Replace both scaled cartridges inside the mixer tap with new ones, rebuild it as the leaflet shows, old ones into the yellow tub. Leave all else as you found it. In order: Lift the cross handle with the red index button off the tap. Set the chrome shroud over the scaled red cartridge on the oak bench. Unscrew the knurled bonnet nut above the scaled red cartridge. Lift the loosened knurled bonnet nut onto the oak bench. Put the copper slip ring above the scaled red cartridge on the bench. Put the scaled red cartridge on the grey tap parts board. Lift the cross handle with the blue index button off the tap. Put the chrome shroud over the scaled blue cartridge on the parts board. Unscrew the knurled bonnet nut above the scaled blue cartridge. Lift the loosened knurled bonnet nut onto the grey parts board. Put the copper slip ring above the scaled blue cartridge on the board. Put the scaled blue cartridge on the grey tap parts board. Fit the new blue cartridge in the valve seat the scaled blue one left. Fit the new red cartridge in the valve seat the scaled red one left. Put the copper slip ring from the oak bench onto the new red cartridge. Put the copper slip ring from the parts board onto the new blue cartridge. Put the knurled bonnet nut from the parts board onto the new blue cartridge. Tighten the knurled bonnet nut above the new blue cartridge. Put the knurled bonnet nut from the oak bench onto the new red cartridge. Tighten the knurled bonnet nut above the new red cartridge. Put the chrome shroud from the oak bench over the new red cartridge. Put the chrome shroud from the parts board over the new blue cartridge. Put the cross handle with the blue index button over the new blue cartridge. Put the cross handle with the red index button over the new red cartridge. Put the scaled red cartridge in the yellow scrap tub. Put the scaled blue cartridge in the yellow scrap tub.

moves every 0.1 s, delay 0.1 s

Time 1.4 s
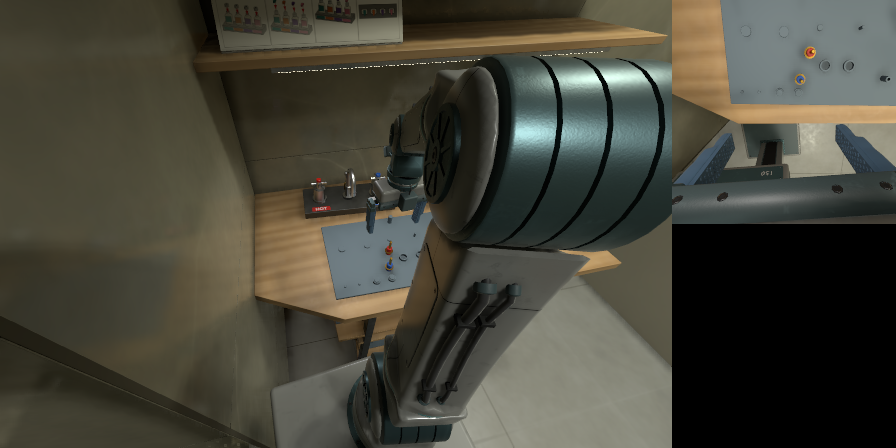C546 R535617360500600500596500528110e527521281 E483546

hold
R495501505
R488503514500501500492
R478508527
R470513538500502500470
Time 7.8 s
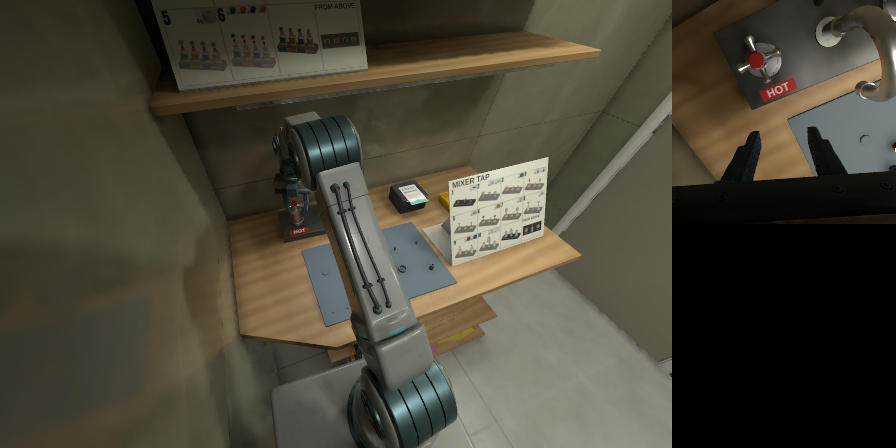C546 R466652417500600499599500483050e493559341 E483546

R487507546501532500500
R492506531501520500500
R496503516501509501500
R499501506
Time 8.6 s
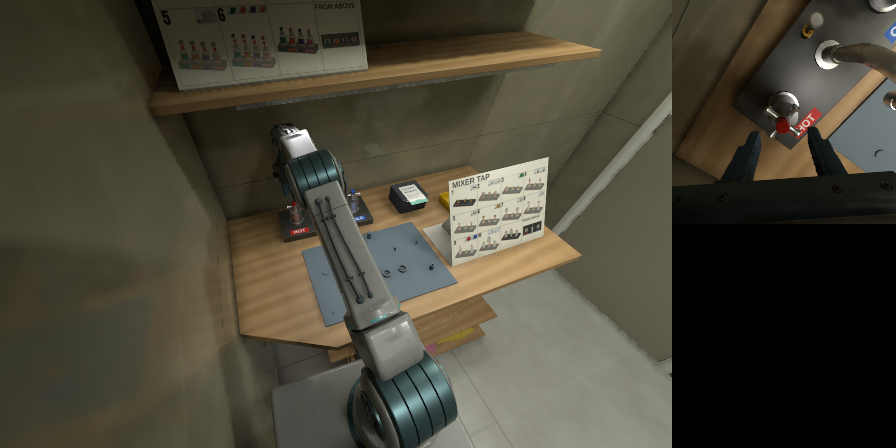C546 R462654431500600500588500452050e489576350 E483546

R500504500
R499512500
R499522500
R499527500
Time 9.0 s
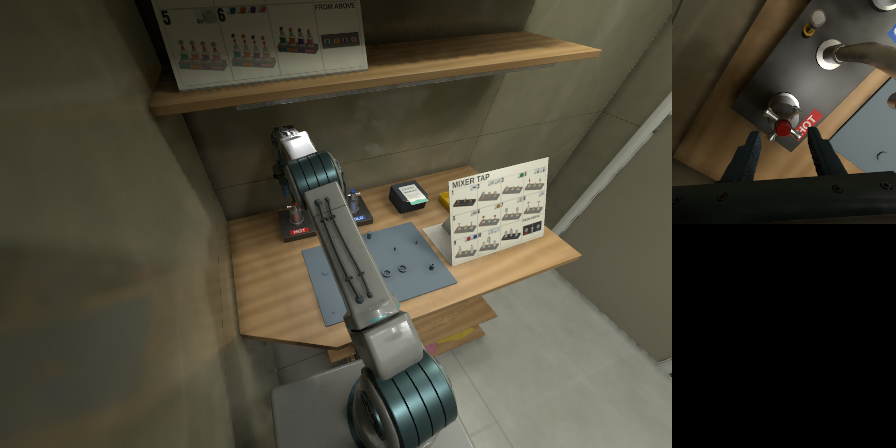C546 R462659431500600500588500452050e489577351 E483546

R500525500
R500518500
R500511500
hold
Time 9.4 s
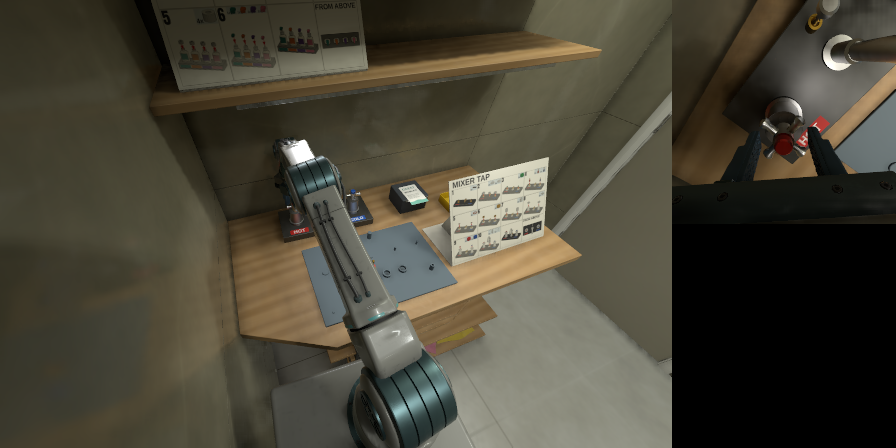C546 R462667431500600500588500452050e488581352 E483546

R500501500500500499460
R500499500500500499460
R500499500500500500466
hold
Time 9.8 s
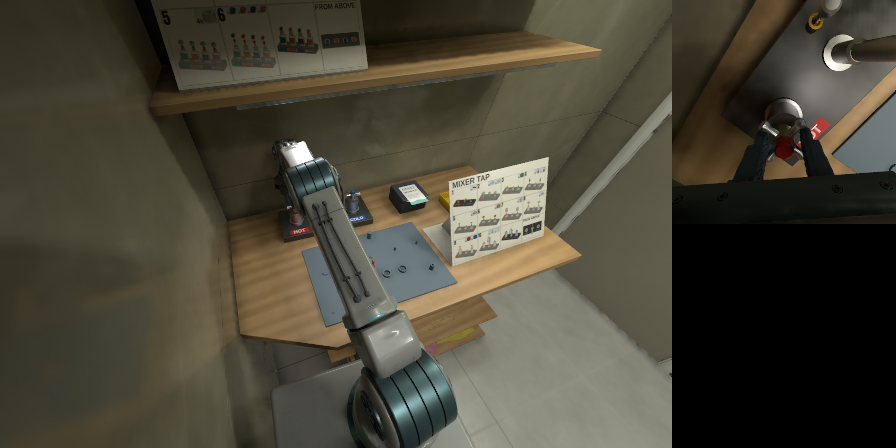C546 R462667432501600500588499452034e488581352 E483546

R500495500
R500487500
R497480498
R493477495
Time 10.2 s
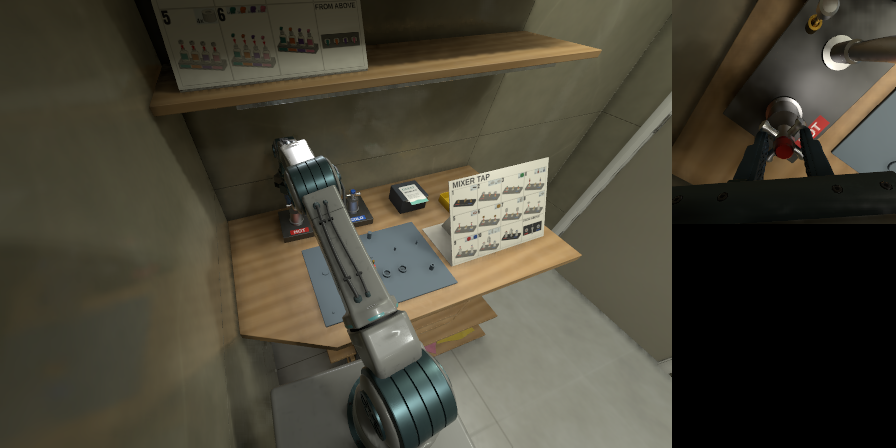C546 R462663431500600500588500452034e488579351 E483546

R479484487
R464497479
R455517474
R456536476
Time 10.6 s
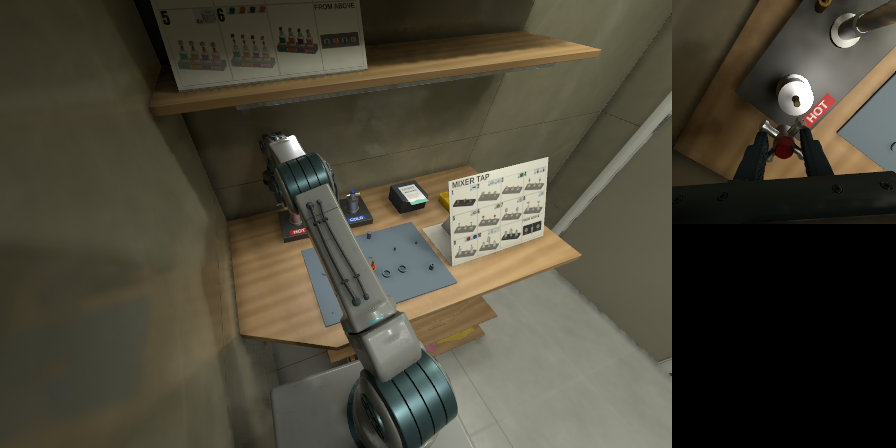C546 R449661425500600500588500452034e482577347 E483546

R463550481
R473557486
R483553491
R491542495
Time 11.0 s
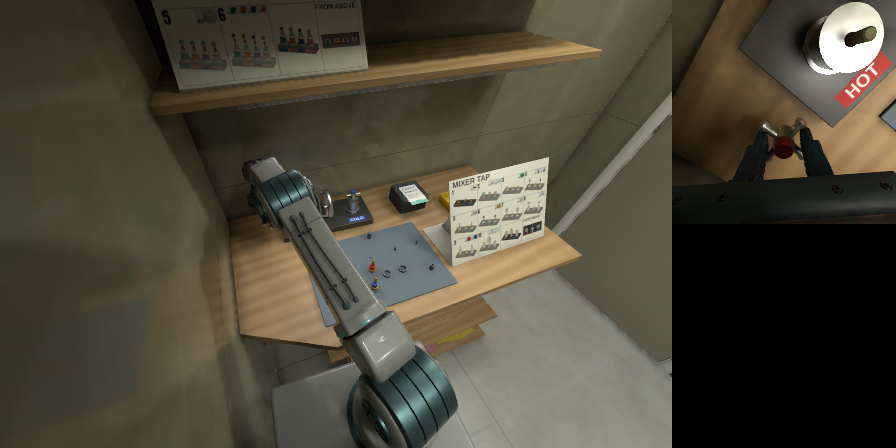C546 R438682418501600500588499452034e475588347 E483546

R496528498
R499518499
R500510499
hold
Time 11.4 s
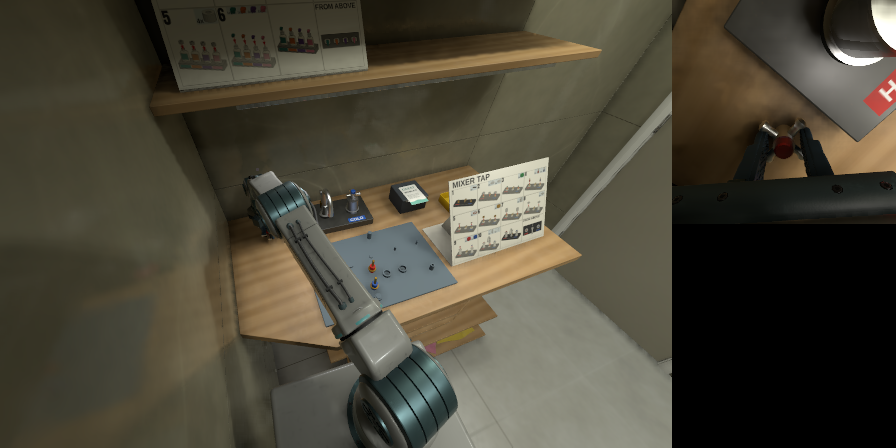C546 R436691418500600500588500452034e473593348 E483546

hold
R501502500500500500516
hold
hold
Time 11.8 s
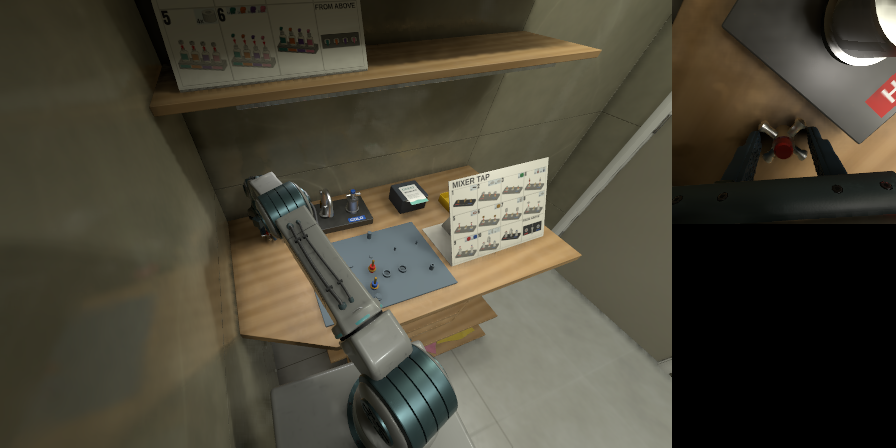C546 R437691418500600500588500452050e473593348 E483546

hold
R500497500
R500486500
R501471500500499500512
R504452503500490500500
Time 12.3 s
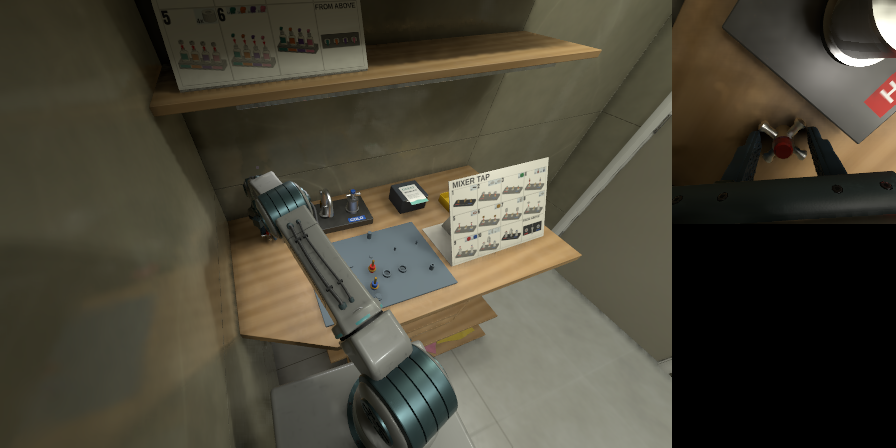C546 R437688418500600500588500452052e474590347 E483546

R511441507500479500500
R524441513500468500500
R537449518500462499500
R548466524499462499500
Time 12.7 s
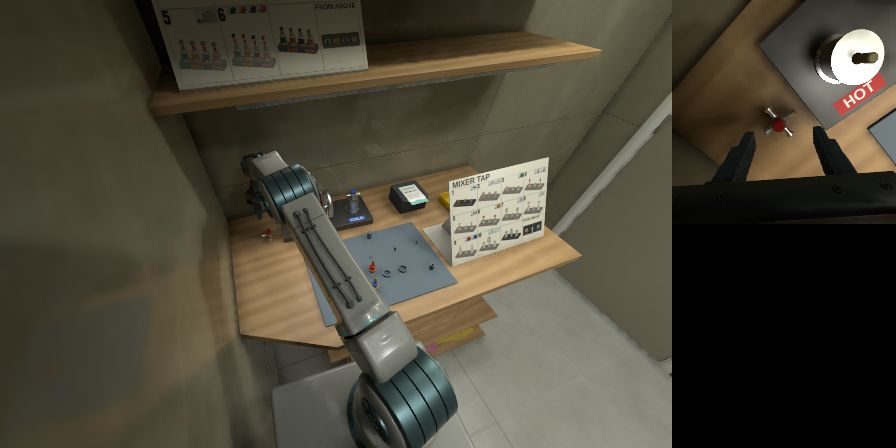C546 R443666421500600501598500483062e482577347 E483546

R551483527499465500500
R541502523499475500500
R525510515500484500500
R509510506
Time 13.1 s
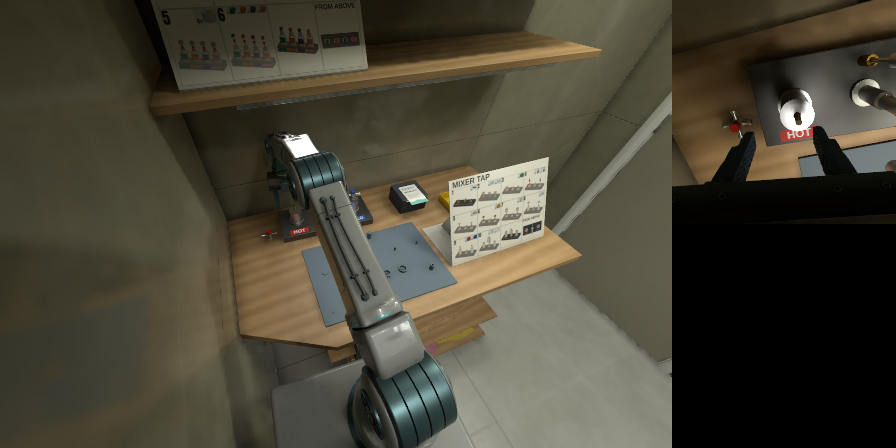C546 R460661430500600500597500524062e492578352 E483546

hold
hold
hold
hold
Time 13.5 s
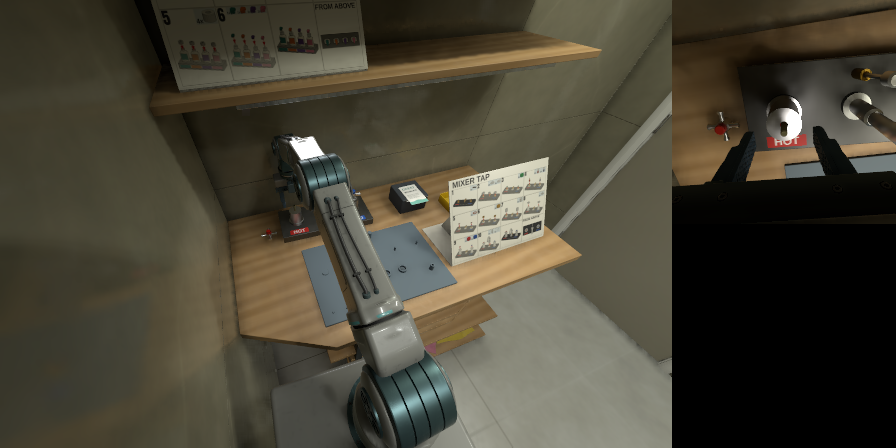C546 R462663431500600500596500528062e492579353 E483546

R500508500
R501517500
R501526500
R500527500
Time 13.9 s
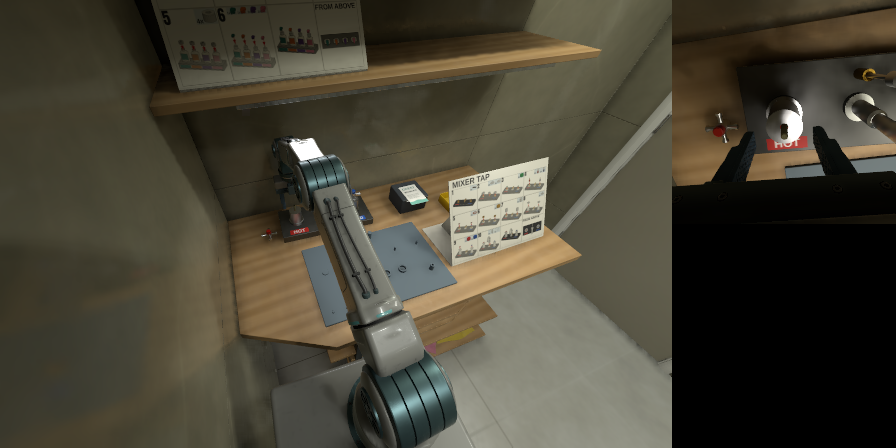C546 R462667431500600500596500528062e492581354 E483546

R500522500
R500514500
R500506500
R500502500500500500460
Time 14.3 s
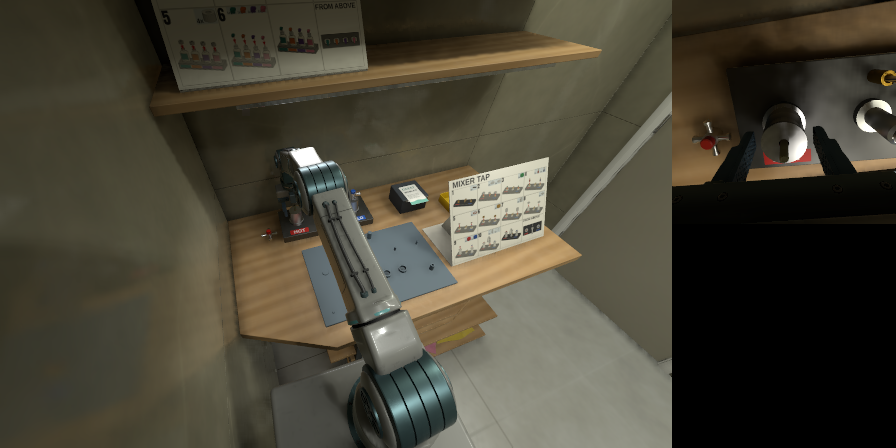C546 R462675432500600500596500528062e492585355 E483546

R500500500500500500460
R500500500500500500460
R500500500500500500490
R500498500500500500490
R500491500500500500490
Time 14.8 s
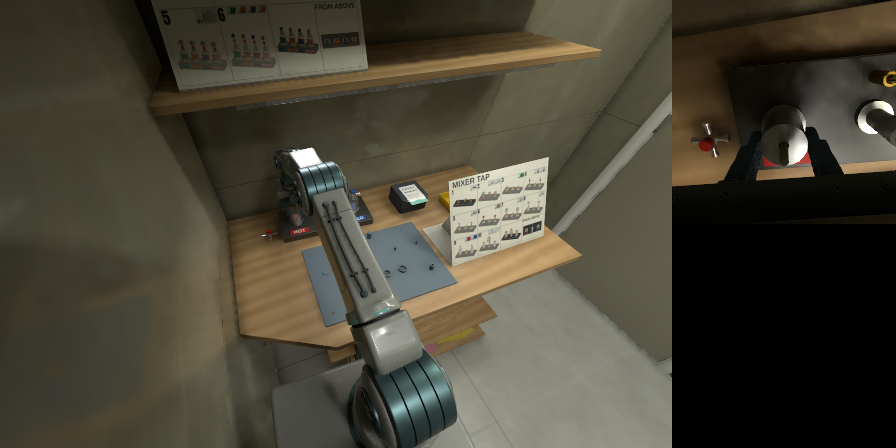C546 R462675432500600500596500528046e492585355 E483546

R500481500
R500469500
R500462500
R500460499
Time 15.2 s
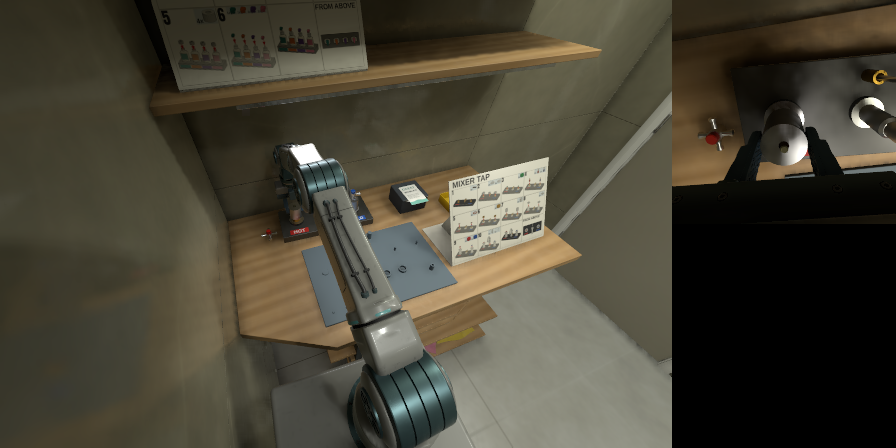C546 R462667432500600500596500528046e492580353 E483546

R500463496
R497473483
R494486466
R490505451500499500500
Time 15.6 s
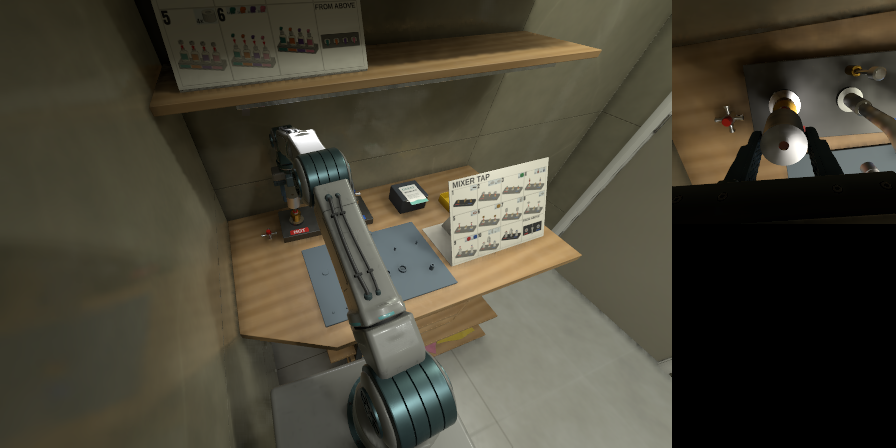C546 R461654427500600500596500528046e493569347 E483546

R489522444
R489539445
R490546449
R491549452
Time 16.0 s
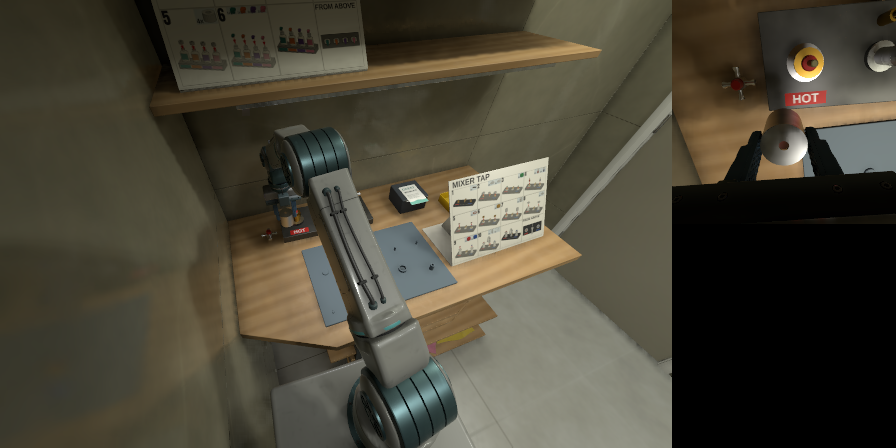C546 R457664407500600500596500528046e489559339 E483546

R492547455
R494539464
R496529476
R498519488
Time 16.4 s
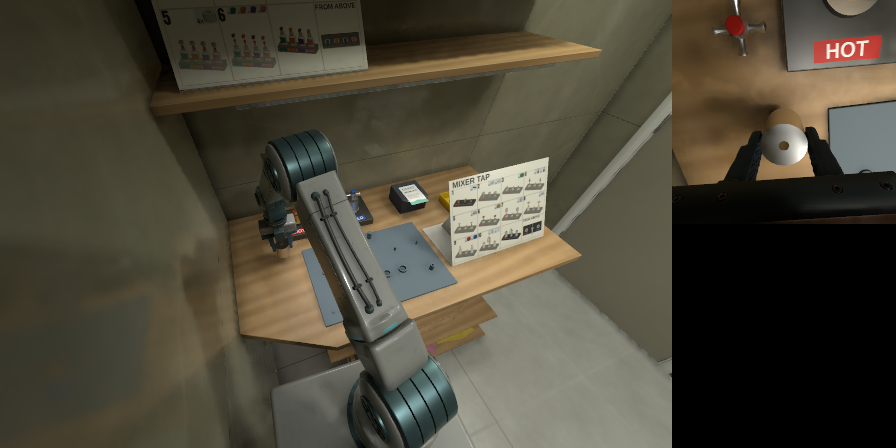C546 R454682390500600500596500529046e484560337 E483546

R500513495
R500507499
hold
hold
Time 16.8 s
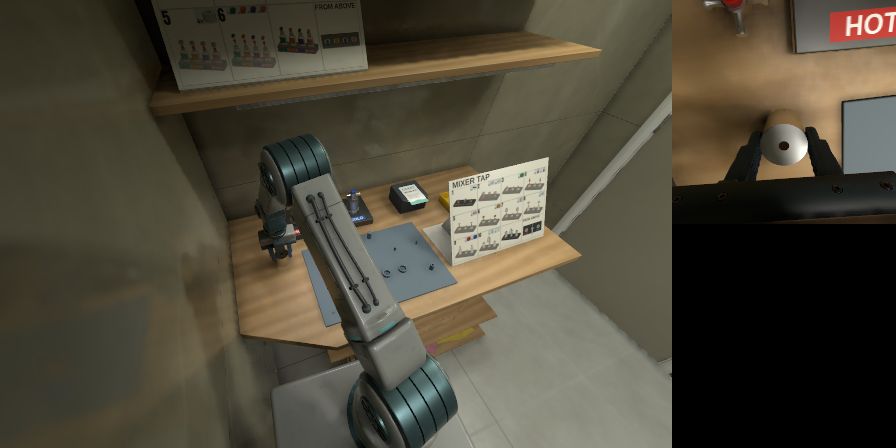C546 R453686388500600500596500528046e483562338 E483546

R500502500500500500517
hold
hold
hold
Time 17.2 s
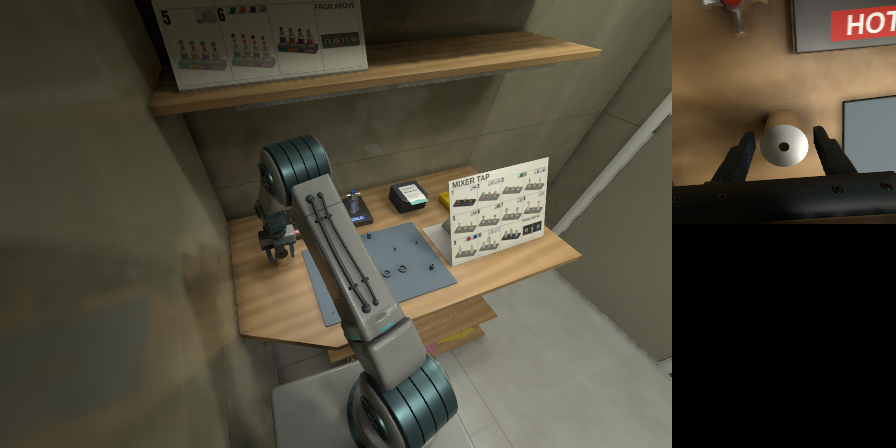C546 R454687388500600500596500528063e483562338 E483546

R500493500
R500483501
R500476503500504500500
R501476508500512500500
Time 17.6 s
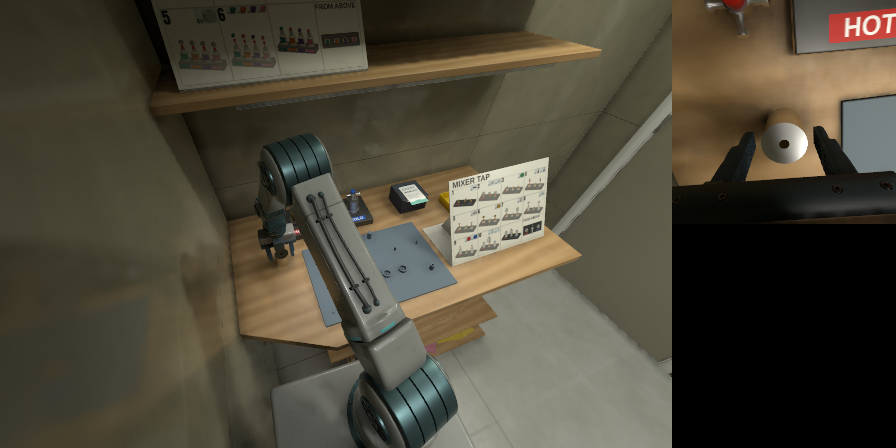C546 R453682388500600500596500528063e485559336 E483546

R501476517500526500493
R503475526500541500500
R504474532500553500496
R506476534500559500500
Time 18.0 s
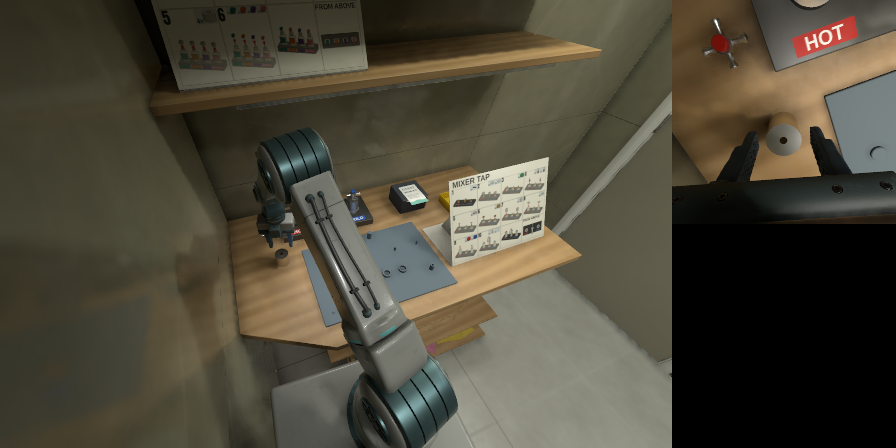C546 R454672396500600500599500487054e483558335 E483546

R506479533500561500500
R508481533500561500500
R508482533500561500500
R509484535500561500500
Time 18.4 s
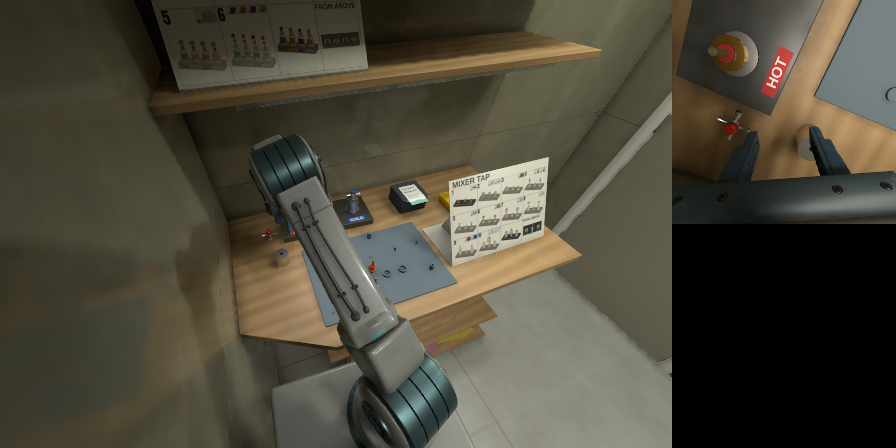C546 R457664409500600500556500417054e479563336 E483546

R509488537500561500500
R510493540500561500500
R509501538500554500500
R507510532501543500500
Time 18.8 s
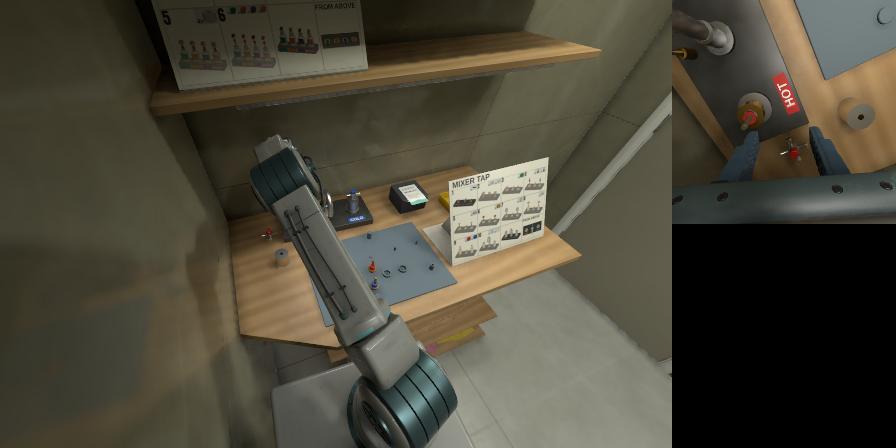C546 R461659424500600499476499403054e478575344 E483546

R504521522501528499500
R501529510501514500500
R500533503500504500500
R500529499
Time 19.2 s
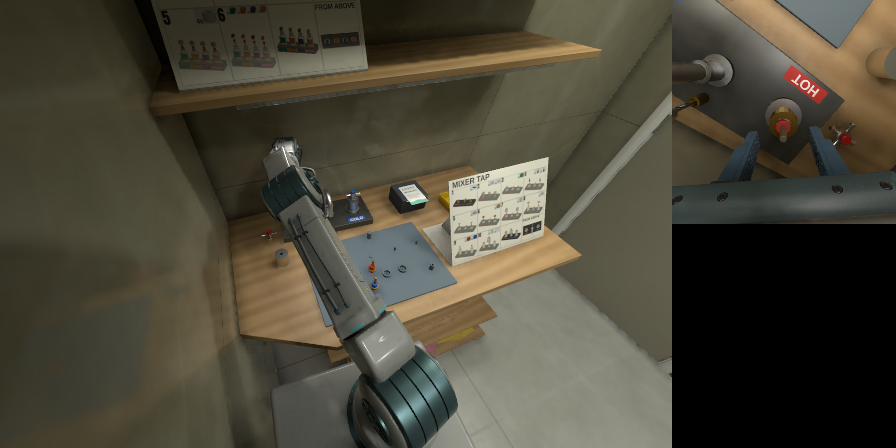C546 R462668431500600500445500417054e478586349 E483546

R500520500
R500509500
hold
hold
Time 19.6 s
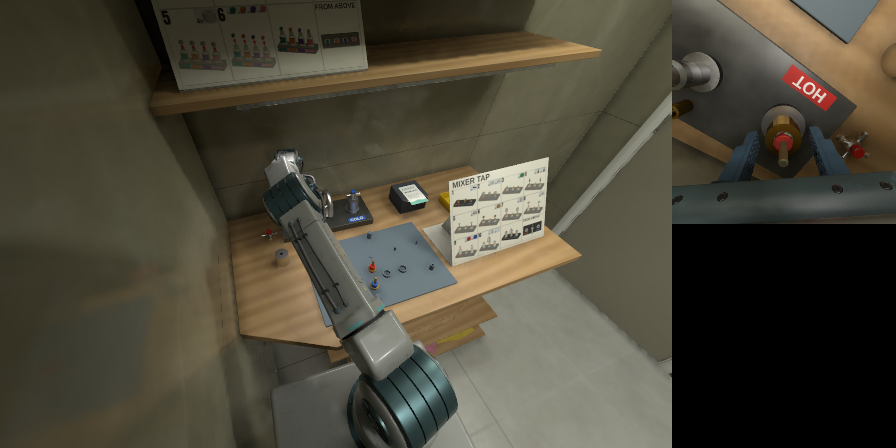C546 R462675432500600500445500416054e478589350 E483546

hold
R500502500
R499504500
hold
R500501501500500500460
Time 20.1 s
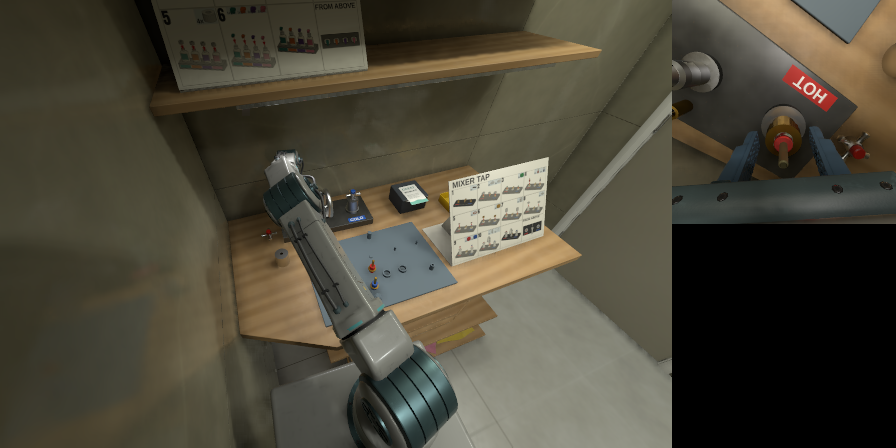C546 R462676432500600500445500416054e478589350 E483546

R500500500500500500460
R501500500500500500460
R500500500500500500490
R500500500500498500490
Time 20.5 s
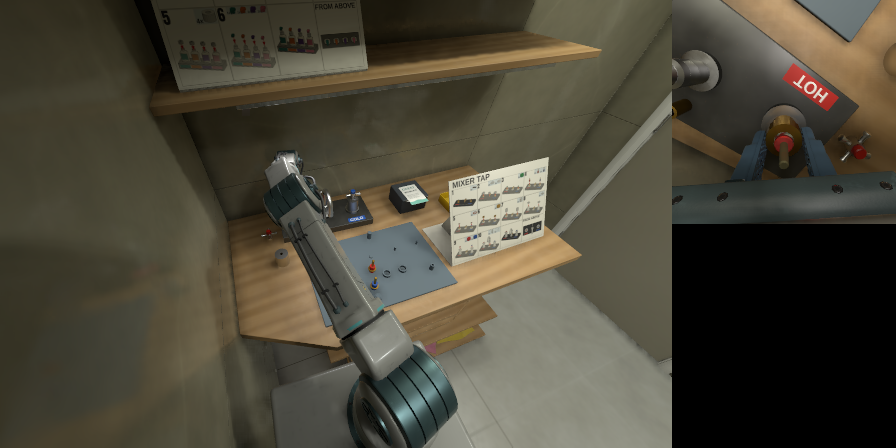C546 R462676432500600500445500416037e478590350 E483546

R500500499500488500490
R500500499500475500500
R501500499500460500500
R501500500500449500500
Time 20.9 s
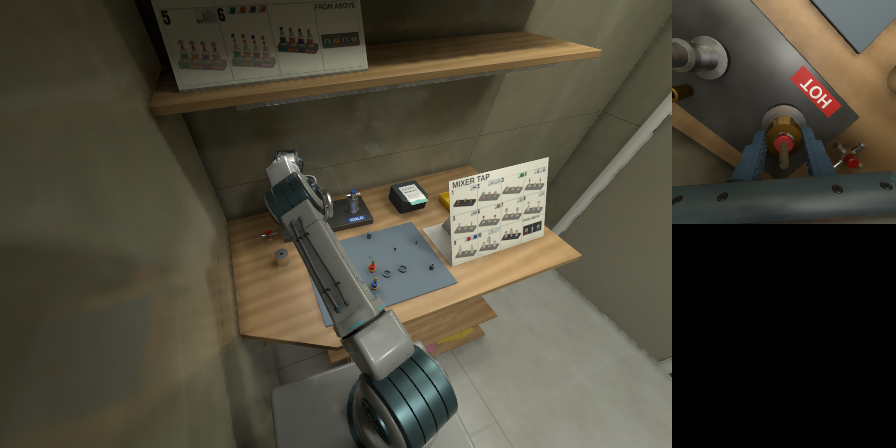C546 R462676432500600500473500404037e479589350 E483546

R501500500500442500500
R501500500500440501500
R501500500500440501500
R501500500500440500500
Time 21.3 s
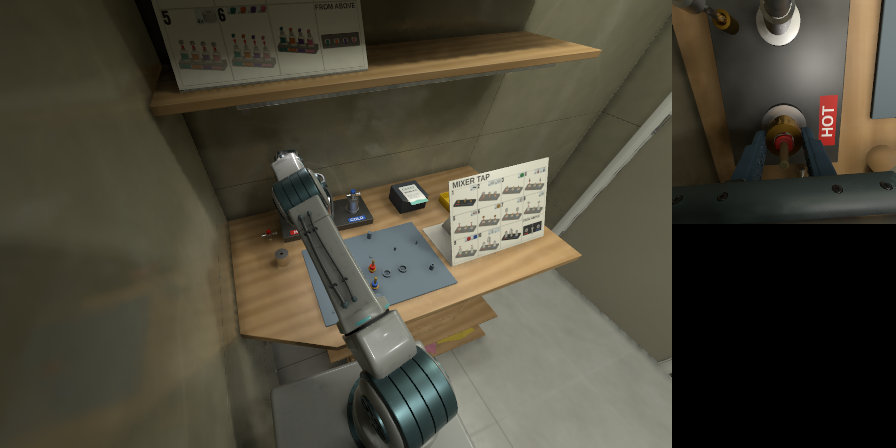C546 R462676432500600500551500414037e483587352 E483546

R501500500500440500500
R501500500500440500500
R501501500500440500500
R501501500500440500500
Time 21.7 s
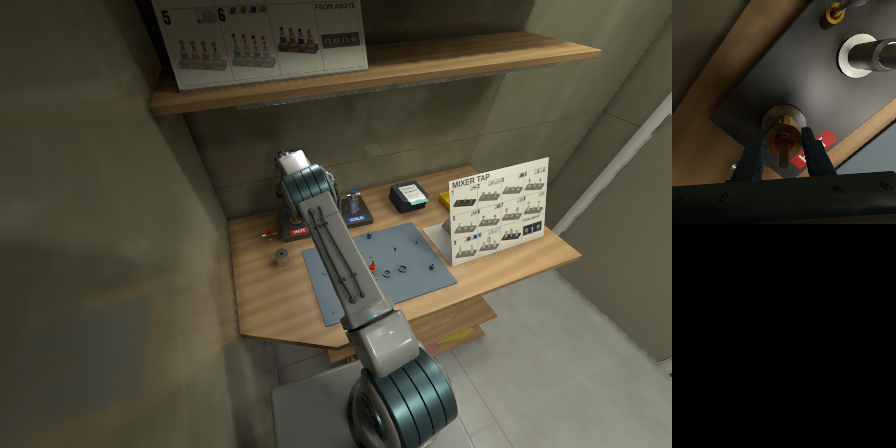C546 R462676432500600500598500479037e487586353 E483546

R501501500500440500500
R500501500500440500500
R500501500500440500500
R500501500500441500500
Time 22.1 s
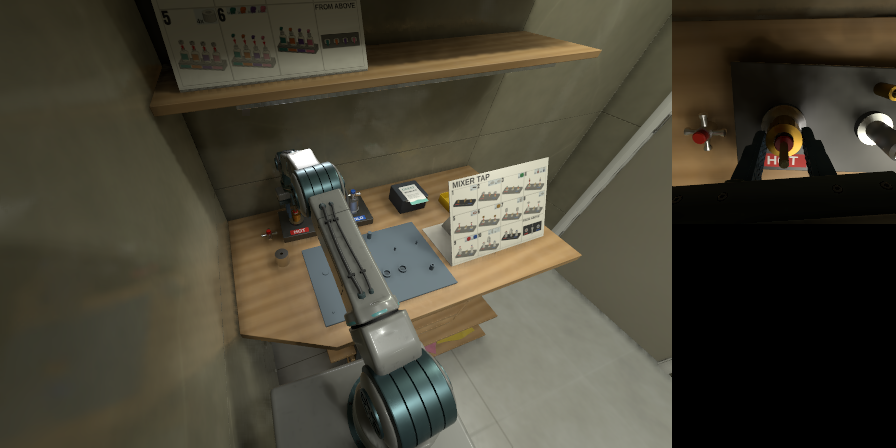C546 R462676432500600500582500558037e491585355 E483546

R500501500500441500500
R500501500500440500500
R500501500500440500500
R500501500500440500500
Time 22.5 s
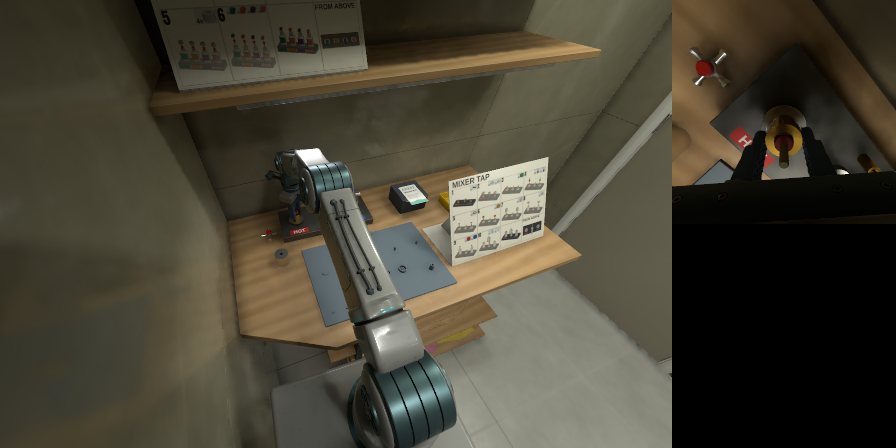C546 R462676432500600500513500599037e496585357 E483546

R500501499500440500500
R500501499500440500500
R501501499500442500500
R501501499499445500500
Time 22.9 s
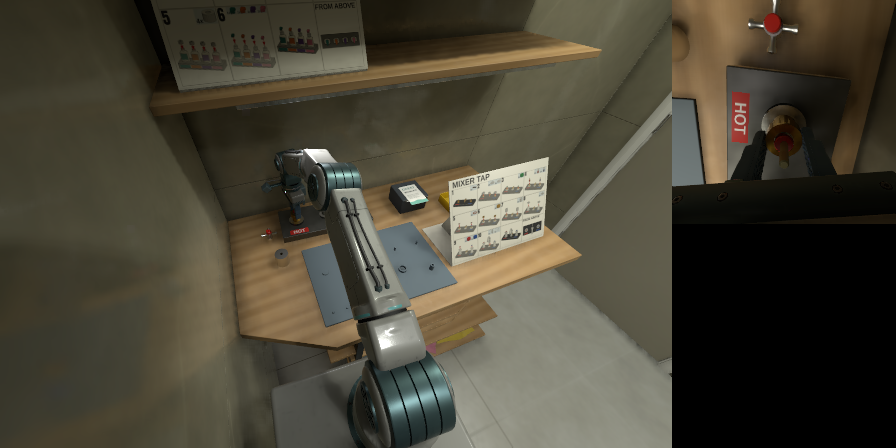C546 R462676432500600501437500577037e500586358 E483546

R501501499499457500500
R501501498499470500517
R501501498500484500500
R500500499
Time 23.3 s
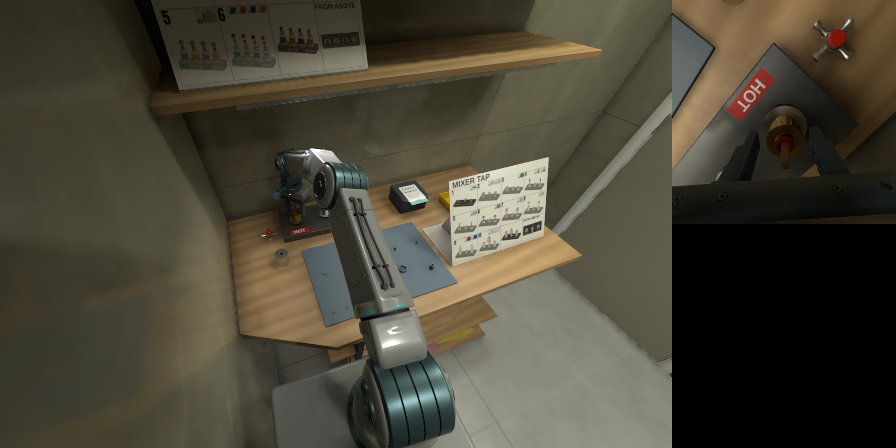C546 R463676431500600500409500541054e502587359 E483546

hold
hold
hold
R500500500500512500500
R500500500500526500500
